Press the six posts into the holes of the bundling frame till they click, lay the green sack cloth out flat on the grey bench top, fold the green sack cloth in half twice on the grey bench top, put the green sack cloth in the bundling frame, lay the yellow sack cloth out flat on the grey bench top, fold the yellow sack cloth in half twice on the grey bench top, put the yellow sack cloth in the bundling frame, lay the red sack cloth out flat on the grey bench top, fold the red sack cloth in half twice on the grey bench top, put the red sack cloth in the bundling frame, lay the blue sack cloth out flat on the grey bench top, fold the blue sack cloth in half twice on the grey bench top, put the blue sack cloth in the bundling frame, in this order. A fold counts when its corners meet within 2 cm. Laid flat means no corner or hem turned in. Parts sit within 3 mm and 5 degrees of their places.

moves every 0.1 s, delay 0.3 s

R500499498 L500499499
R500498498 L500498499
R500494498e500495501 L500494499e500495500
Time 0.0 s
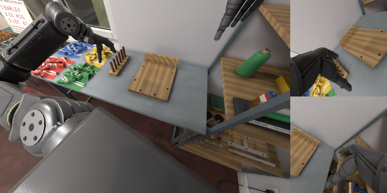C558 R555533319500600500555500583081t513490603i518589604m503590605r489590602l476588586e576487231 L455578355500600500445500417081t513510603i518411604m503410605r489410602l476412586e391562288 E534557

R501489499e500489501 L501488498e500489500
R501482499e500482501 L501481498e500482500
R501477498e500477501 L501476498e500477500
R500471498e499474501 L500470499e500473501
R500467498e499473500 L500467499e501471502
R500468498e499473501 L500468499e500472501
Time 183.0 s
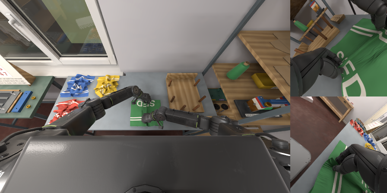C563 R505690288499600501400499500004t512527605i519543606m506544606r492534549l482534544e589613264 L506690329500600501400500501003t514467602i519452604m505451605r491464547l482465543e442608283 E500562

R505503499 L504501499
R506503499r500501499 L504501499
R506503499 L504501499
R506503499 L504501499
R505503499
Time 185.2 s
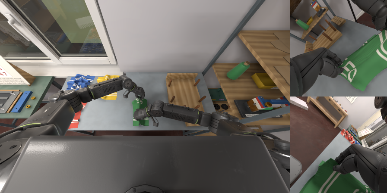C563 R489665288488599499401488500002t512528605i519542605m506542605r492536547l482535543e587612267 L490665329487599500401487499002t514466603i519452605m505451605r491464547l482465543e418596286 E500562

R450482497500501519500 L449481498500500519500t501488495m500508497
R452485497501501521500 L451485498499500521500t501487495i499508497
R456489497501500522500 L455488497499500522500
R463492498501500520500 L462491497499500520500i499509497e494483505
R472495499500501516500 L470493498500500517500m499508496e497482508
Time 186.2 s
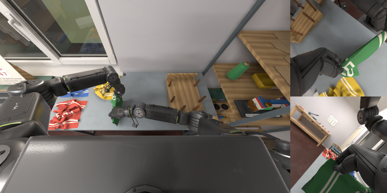C563 R452652286445583499417445500001t512528605i519542606m506542605r492536547l482535543e566616271 L452652327444583500417444499002t514467603i520453605m505452605r491464547l482465543e403579286 E500562

hold
hold
hold
hold
hold
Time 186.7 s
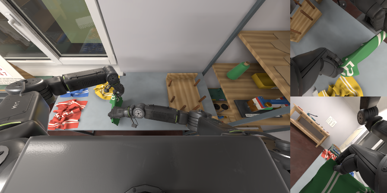C563 R451652287443582499418443500001t512528605i519542606m506542605r492536547l482535543e566616272 L451652327443582500418443499002t514467603i520453605m505452605r491464547l482465543e403578286 E500562

hold
hold
hold
R511507498500500503500 L511508499500500502500e512500510
R522516498501500505500 L522517499500500504500e523503517
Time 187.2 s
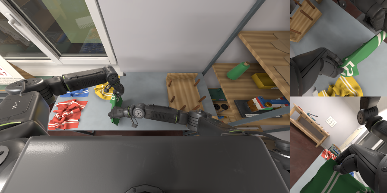C563 R451652287443582499418443500001t512528605i519542606m506542605r492536547l482535543e566616271 L451652327443582500418443500002t514467603i520453605m505452605r491464547l482465543e403578286 E500562

R535524499501500507500 L534524499500500507500
R543526498500500507500 L543526500500501507500e545511524
R548523497 L548522499e547509523
R551518497501500502500 L551517499501500501500e546509519
R552513498501500499500 L552512499501500498500e541510513
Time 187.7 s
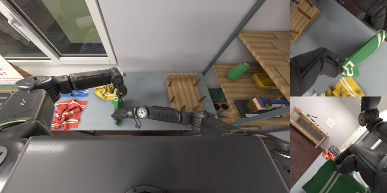C563 R457656286440580500420440500001t512528605i519542606m506542605r492536547l482535543e571616269 L457656327440580499420440500002t514467603i520453605m505452605r491464547l482465543e409579291 E500562

R552510500501500497500 L553510499501500496500e540512509
R552511500500500496500 L553510499501500495500e540513506
R552513499500500496500 L552512499501500495500e541513504
R550516499500500494500 L551515499501500493500e539517499
R549519499500500491500 L549519498500501491500e537520495
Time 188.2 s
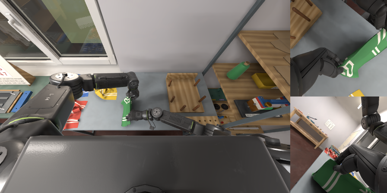C563 R479664286438579500421438500001t512528605i519542606m506542605r492536547l482535543e586618254 L479664328438579499421438500002t514467603i520453605m505452605r491464547l482465543e431585299 E500562

R547522499500500490500 L547522499500501489500
R546525499500500489500 L546524499501500489500
R545526499500500489500 L545525499501500489500
R545527499500500488500 L545526499501500488500
R545527500500500486500e516487503 L544526499501500486500
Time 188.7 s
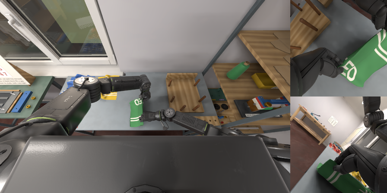C563 R499671286446584500416446500001t512528605i519542606m506542605r492536547l482535543e595614250 L498671328446584499416446500002t514467603i520453605m505452605r491464547l482465543e444591298 E500562

R543526500500500484500 L542525499501500484500
R536521500500500484500 L535521499501500483500
R527516499500500485500 L526516499502500484500
R516508500500500489500 L515510499502500489500
hold
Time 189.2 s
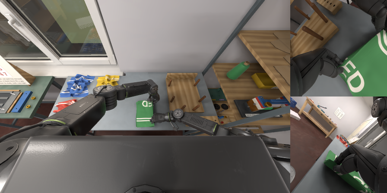C563 R518683286462592500408462500001t512528605i519542606m506542605r492536547l482535543e602609249 L518682328462592499408462500002t514466603i520453605m505452605r491464547l482465543e460598292 E500562

hold
R500500499
R499500499
hold
hold
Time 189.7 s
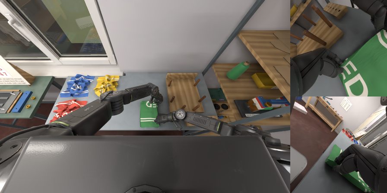C563 R526687286475597500403475500001t512528605i519542606m506542605r492536547l482535543e605606252 L526687328475597500403475500002t514466603i520453605m505452605r491464547l482465543e466601288 E500562

hold
R497500499 L498498499500500499500
hold
hold
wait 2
R500499499t503520493i499492497m499493496 L501499499t501488495i498507497m500506497
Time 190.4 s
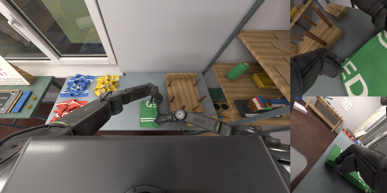C563 R525687286475597500403475500001t512528605i519542606m506542605r492536547l482535543e605606252 L526687328476597500403476500001t514466603i520453605m505452605r491464547l482465543e465601289 E500562

R501498499t502506498i501506501m500506500r500499502l501499502 L502498499t500498499i499499499m500498499r500500502l501501502
R503498499t501485500i502525502m500521501r500498505l501498505 L503498499t499513501i500487500m500487500r500503504l500501503
R503498499t500475500i501534501m500528501l500499504 L503498499t499521501i500483500m500483500r500501506l501502506
R504498499t500474500i500528499m499523500r500499503l500499503 L503498499t499521501i500484500m500485500r500501504l500501503
R503498499t500485499i499515497m499516499r500500502 L503497499t500512501i500492500
R503498499i499508497l500500501 L503497499t500504500m500497500r500500502l500500501
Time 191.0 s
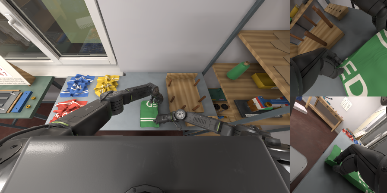C563 R526687286475597500403475500018t513523605i521553608m506555606r492534550l482533546e605606252 L526687328476597500403476500014t513472603i520446605m505445605r492466550l482466545e466601288 E500562

R503496499i499503498r500500502l500500501 L503495499
R504486499i500501499m500501500l500500501 L503486499
R505475497r500500502l500500501 L501477498r500500501l500500501
R507470491500500499500l500500501 L491474494500496499500
R509471484500500498500 L480478488501492498500e450496511
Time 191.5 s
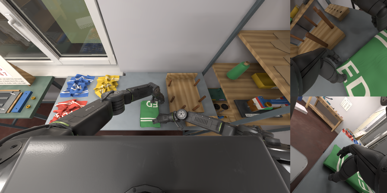C563 R528685286475597500403475500060t513503604i520576605m505576605r492534554l482533548e607604251 L528685328476597500403476500041t513487604i520434605m505434605r492466554l482467549e467600289 E500562

R509477480500500497500l501500501 L469485483501486496500r500501501
R509482478500500497500 L462491480502482494500l501500501
R509485476500499496500 L457495477502478493500
R511486474499499496500e515480494 L454496476502477493500
R511485472499500495500 L453496475502477493500
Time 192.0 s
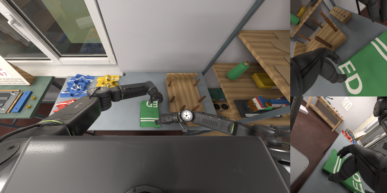C563 R532674281478598501402478500061t513503604i520576605m505576605r492534555l482533550e615595249 L521677324479598499403479486041t513487604i520434605m505434605r492466555l482467550e446599292 E500562

R512485471499500495500 L452496475502477493500
R512484470500500495500 L451496475502477493500
R512485471500500496500 L451496475503478493500
R511485472500500496500 L452496476503478493500
R510486473500500496500 L455497477503479494500
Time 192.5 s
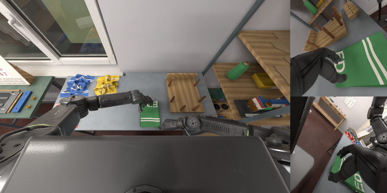C563 R537669271484599500401484500060t513503604i520576605m505576605r492534555l482533550e620589247 L504675315489599498410489458041t513487604i520434605m505434605r492467556l482467550e425603283 E500562

R509488478500499496500 L462498480502482495500
R507490483 L470498484501486496500
R504494489 L481499490
R502497494
hold
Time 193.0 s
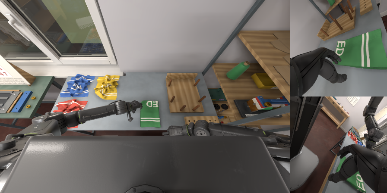C563 R542663260491600501400491499060t513503604i520576605m505576605r492534555l482533550e626580241 L486674306499600499427499432041t513487604i520434605m505434605r492467556l482467550e404605262 E500562

hold
hold
hold
hold
R500500499
hold
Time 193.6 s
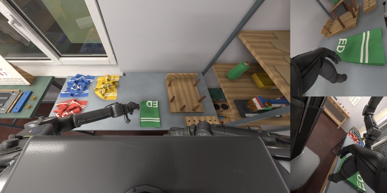C563 R543662259491600500400491499060t513503604i520576605m505576605r492534555l482533550e627578240 L483674305500600499429499429041t513487604i520434605m505434605r492467556l482467550e402604260 E500562

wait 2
L510503497501498500500
L521506495501496500500
L535510491501494500500e530524498
L544513489500493500500
L550514488500492500500
L551515487500492500500
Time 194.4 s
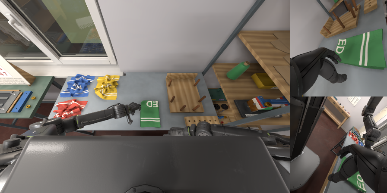C563 R543663259491600500400491499060t513503604i520576605m505576605r492534555l482533550e627578240 L489675304500600500432500427041t513487604i520434605m505434605r492467556l482467550e407609259 E500562

L549518488501492500500
L543522489501493500500
L529525492501495500500
L515525495
L504518498
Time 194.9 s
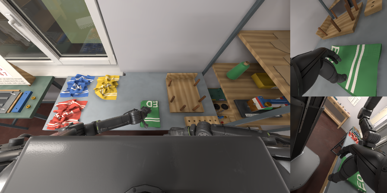C563 R543663259491600500400491499060t513503604i520576605m505576605r492534555l482533550e626578240 L509683299500600500440500420041t513487604i520434605m505434605r492467556l482467550e426620256 E500562

L500510498
L498503491
L498502482e496502491
L498502475500499500500m500501501e495502487
L498502472t500500501
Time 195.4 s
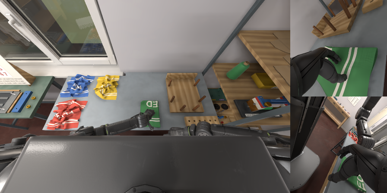C563 R543663259491600500400491499060t513503604i520576605m505576605r492534555l482533550e626578240 L513690298500600501442500418041t513487604i520434605m505433605r492467556l482467550e432623254 E500562

L498502472t500501501i500501500
L498502474
L499502481
L499500489t502502500m500502500
L499492495t502503500i500501500
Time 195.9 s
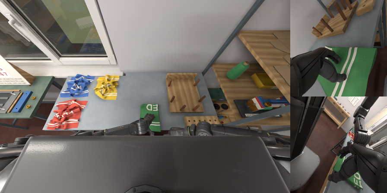C563 R543663259491600500400491499060t513503604i520576605m505576605r492534555l482533550e626578240 L513690288500600501443501418040t511486605i520434605m505433605r492467556l482467550e430624248 E500562

L497480497
L490467499500498500500t501501500
R499499499500500499500 L480458499500496500500t500499500m500499500
L471458499500494500500e469489498
L465462498500493500500t499499500
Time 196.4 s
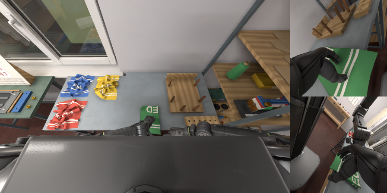C563 R543663259491600500400491499060t513503604i520576605m505576605r492534555l482533550e626578240 L513686285500600501443500418041t513488605i520435605m505435605r492467556l482467550e429624246 E500562

L466469499500493500500i500499500
R500500499 L472476499500495500500
L482485499500497500500
R500500499
hold
